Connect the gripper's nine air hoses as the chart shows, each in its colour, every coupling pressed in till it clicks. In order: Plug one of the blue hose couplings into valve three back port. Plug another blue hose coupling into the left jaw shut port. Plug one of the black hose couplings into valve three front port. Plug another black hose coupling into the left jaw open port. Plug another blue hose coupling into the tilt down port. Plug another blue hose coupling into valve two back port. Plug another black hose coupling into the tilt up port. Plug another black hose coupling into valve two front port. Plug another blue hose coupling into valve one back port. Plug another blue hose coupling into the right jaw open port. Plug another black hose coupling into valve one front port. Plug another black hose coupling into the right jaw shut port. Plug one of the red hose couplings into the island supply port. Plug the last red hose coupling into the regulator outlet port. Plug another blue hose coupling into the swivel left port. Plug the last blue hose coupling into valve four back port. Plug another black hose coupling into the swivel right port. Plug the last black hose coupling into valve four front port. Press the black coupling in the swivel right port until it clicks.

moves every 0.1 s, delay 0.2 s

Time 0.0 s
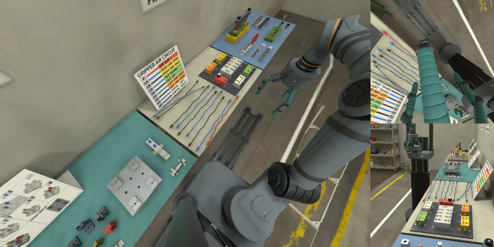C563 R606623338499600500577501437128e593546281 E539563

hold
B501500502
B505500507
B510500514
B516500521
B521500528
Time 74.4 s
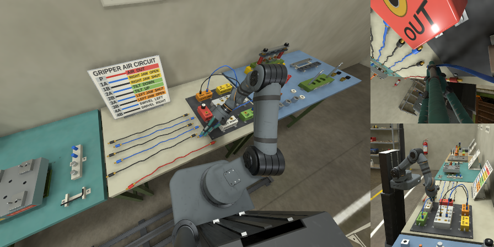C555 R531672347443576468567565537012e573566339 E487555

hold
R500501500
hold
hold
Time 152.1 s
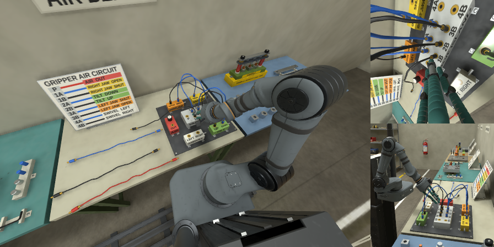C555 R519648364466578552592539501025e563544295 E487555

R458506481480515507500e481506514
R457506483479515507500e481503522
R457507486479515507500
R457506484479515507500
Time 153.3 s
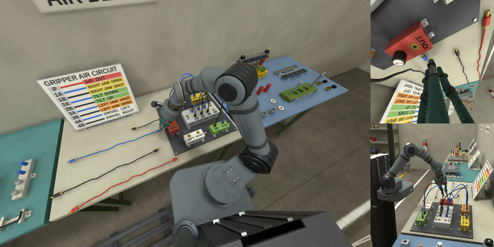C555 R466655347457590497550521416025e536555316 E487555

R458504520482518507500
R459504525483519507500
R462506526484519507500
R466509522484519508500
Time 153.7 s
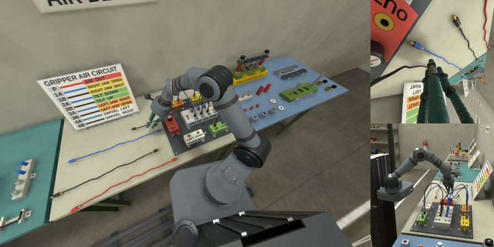C555 R447656353446583485524499403025e525564329 E487555

R473514515484518508500e492530517
R481518509485516507500
R488517504487513506500
R493514502491510504500
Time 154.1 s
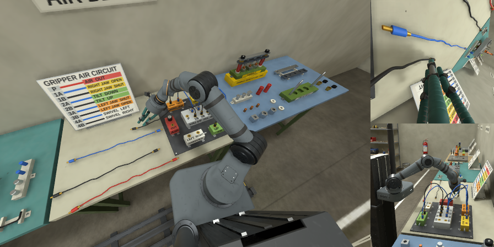C555 R433661361434573481500475403025e518575339 E487555

R498509501495506503500
R500504500
hold
hold
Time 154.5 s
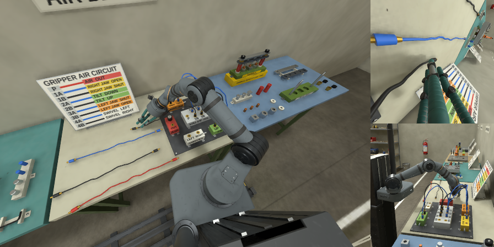C555 R430665361428567480490462408025e517583342 E487555

hold
R501500501
hold
hold
hold
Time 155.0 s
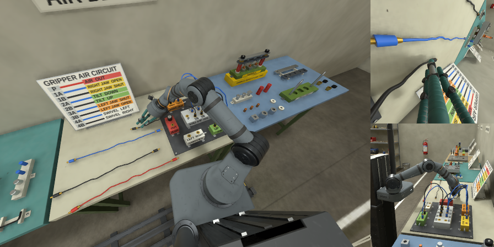C555 R430666361428567481490463408025e517583341 E487555

R494502498501501499496
R488505496501502497500
R483508494501503497500
R483509495501503497500
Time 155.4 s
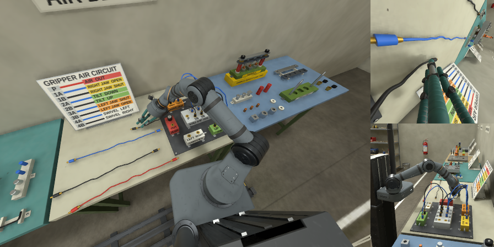C555 R429666361428567481489463408025e516583341 E487555

R487510496501502498500
R492510498
R496508499500501499500
R498505500
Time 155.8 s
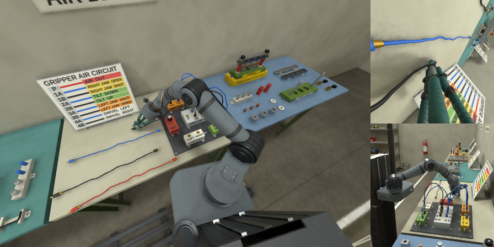C555 R422670359431570484485465408021e511584340 E487555

hold
R500501499
R500501499500500500479
hold
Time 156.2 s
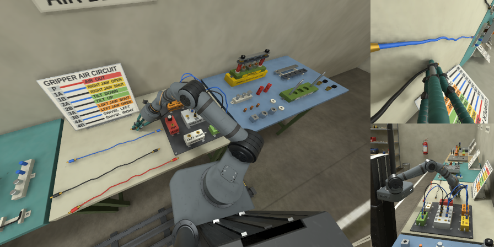C555 R421672359431571485484465408021e509585340 E487555

hold
hold
hold
hold
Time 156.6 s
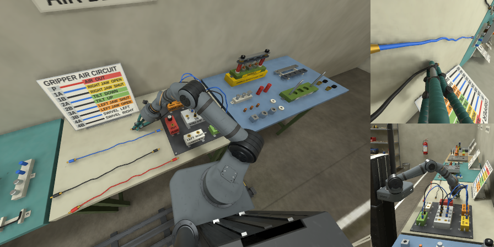C555 R421672358431571485484465408013e509585340 E487555

hold
hold
hold
hold
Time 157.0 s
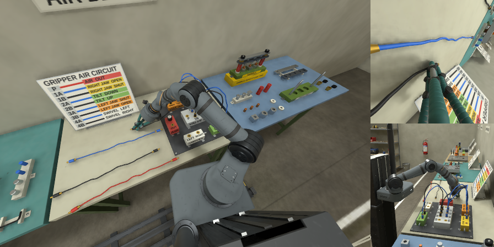C555 R421672358431571485484465408012e509585340 E487555

R504491502504496500500
R510480504508492499500
R517469501511488499500
R522462497512485499500
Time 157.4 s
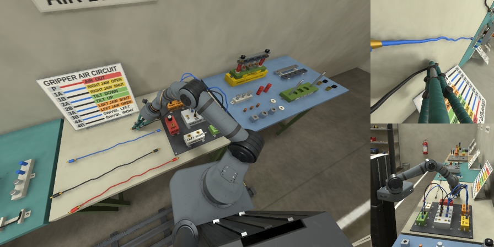C555 R422670359432572485487468406012e510584339 E487555

R527459492513484498500
R530458487513483498500
R531458484512482498500
R531458484512481498500
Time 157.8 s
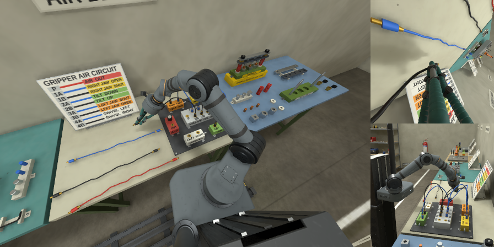C555 R432653357436575486507487401012e517571335 E487555

R531458485513481498500
R532458485514481498500
R532458484514480498500
R531458484513480498500
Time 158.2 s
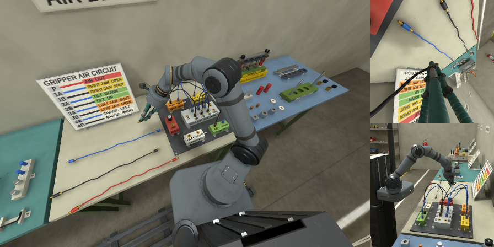C555 R446635350441580485533507406012e529557326 E487555

R531458484514480498500
R531459485514480498500
R531458484514480498500
R531458485514480498500
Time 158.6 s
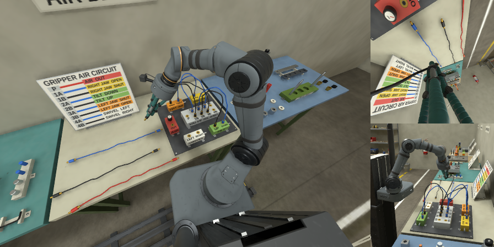C555 R458619344446583487555523420012e541547315 E487555

R531458485514480498500
R531458485514480498500
R532458487514480498500
R533459489514481497500
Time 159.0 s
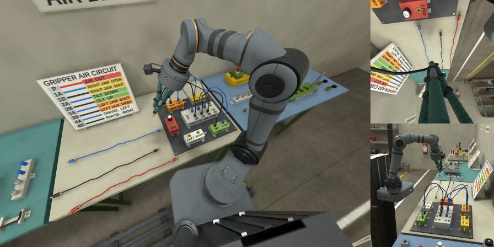C555 R473599337451587491577539450012e552542305 E487555

R536462493514481497500
R540464498515481498500
R544469505515482499500
R546475512514484499500
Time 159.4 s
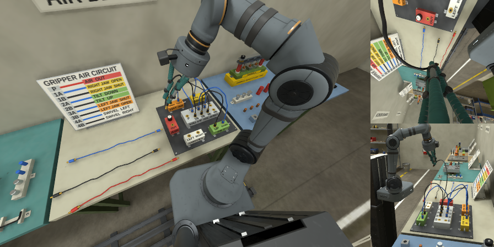C555 R489582333454589498588545483012e560540298 E487555

R547483521513486499500
R546491527512488499500
R544499533511490499500
R542505537510493499500
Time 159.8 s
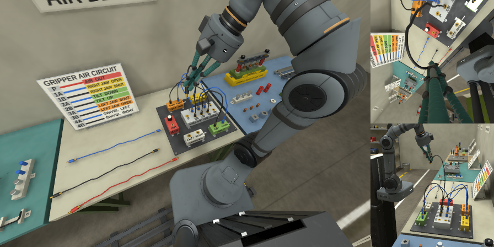C555 R508572339453588506588546512012e565540293 E487555

R539510539509494500500
R537512540508495501500
R536513540508496501500
R536514541508497501500
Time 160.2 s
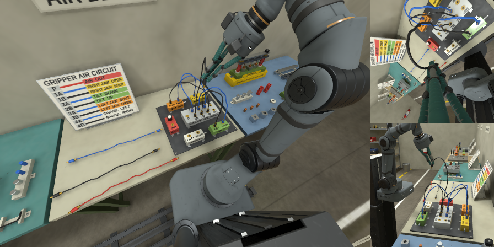C555 R525575355452587513585544528012e568541295 E487555

R535514540508497501500e516509521
R535513540508496502500e517512524
R535513540509496502500e517513526
R535514541509496501500
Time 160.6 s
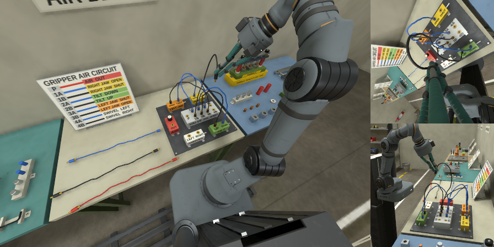C555 R539580370449584518583542537012e573543304 E487555

R535514541508497501500
R534514540508497502500
R534514540508496501500
R533514540508496501500
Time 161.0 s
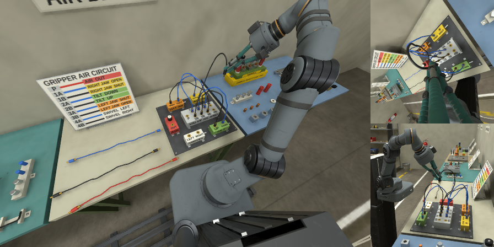C555 R556586389445580525579539548012e581550318 E487555

R525517538507497501500
R515521533506498501500
R501525526504499501500
R490529521
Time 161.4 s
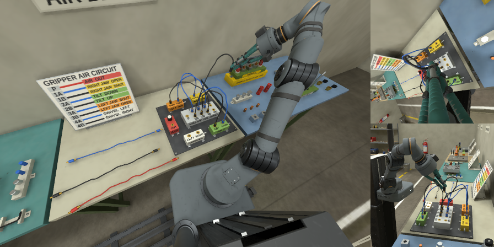C555 R568594405442576529574535557012e589561333 E487555

R482531516502500500500e495508499
R478532513e493507496
R477532511e492508498
R476532512
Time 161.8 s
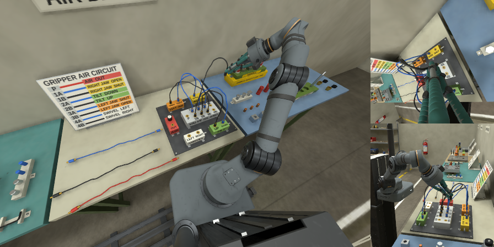C555 R564607414441575530573534559012e590566338 E487555

R476532512
R476532511
R476533511
R476533511501500500500
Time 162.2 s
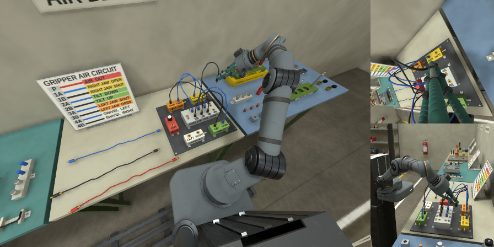C555 R555621419441575531573534559012e586571339 E487555

R476533511
R476532511
R476531511
R476530511
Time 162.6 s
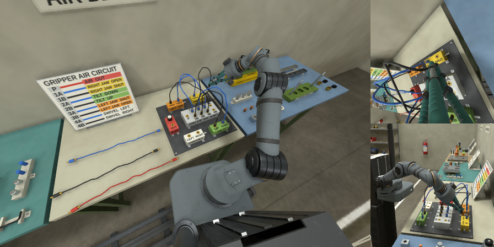C555 R545635424441574531573534559012e582576342 E487555

R481525508
R486518506
R492511504
R494506502
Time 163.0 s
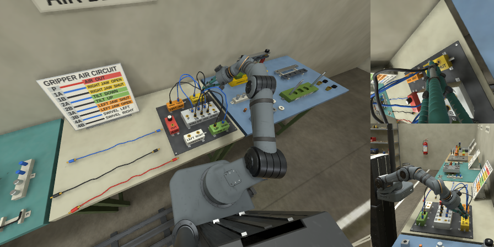C555 R537647428441575531573534559011e578583347 E487555

R497503501
hold
hold
hold
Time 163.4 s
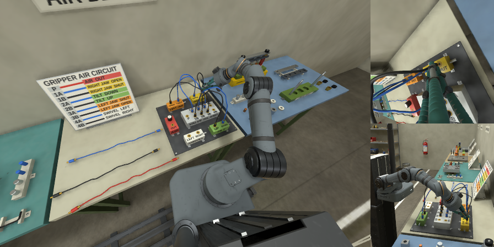C555 R535650429441574531573533559011e576585348 E487555

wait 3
R498501498500500497500
R498502497499500496500
R498504498499500497500
R500505499
R500506500
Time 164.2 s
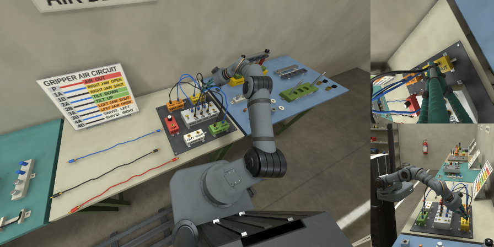C555 R535650428443576531574531559011e575584348 E487555

R500506500
R500507500
R500508500
hold
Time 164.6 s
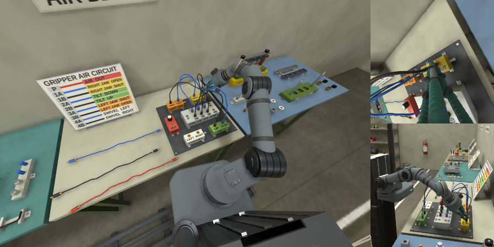C555 R534652428444577530575531559011e575584348 E487555

hold
hold
R499508499
R499511499500500499500
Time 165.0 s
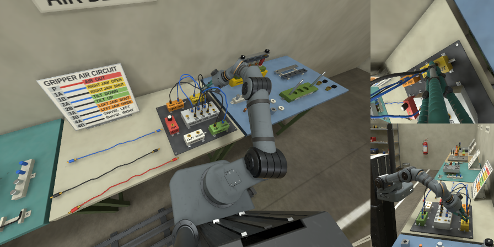C555 R535653429444576531575531559011e575585348 E487555

R498512500
R498514500
R498514501
hold
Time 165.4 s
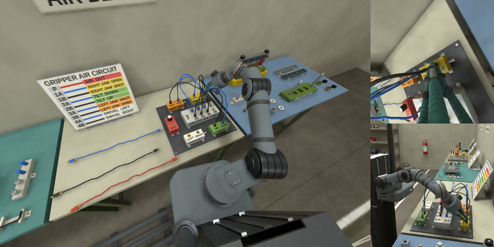C555 R534655429444576533575530559011e575586348 E487555

R499505500
R499501499
hold
R499500499500500500500
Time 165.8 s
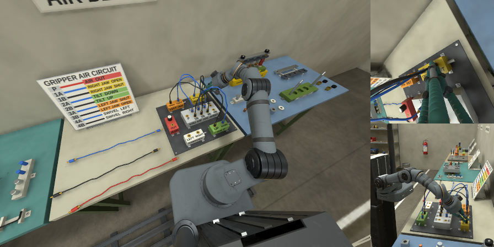C555 R535656429444576532575530559011e575586348 E487555

hold
hold
hold
R499499499
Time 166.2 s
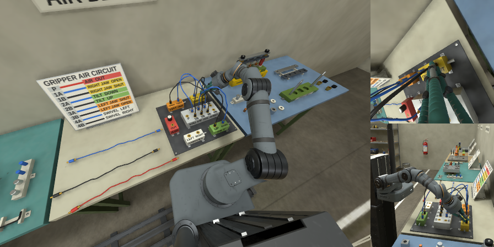C555 R534656428444576532575530559011e575586347 E487555

hold
R499498499
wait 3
R500498499500499501513
hold
hold
